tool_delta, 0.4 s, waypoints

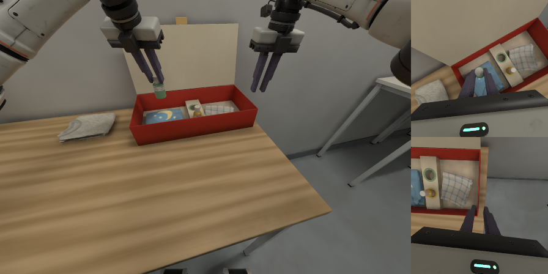R 189 204 477, -6 99 8, 99 5 14, 24. L -168 170 475, 5 91 42, 99 0 -13, 24. Base. Head 0 43. Camera 1169, 0 68 73, 100 0 0

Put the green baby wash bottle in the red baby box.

R500500500 L537597559494501513494
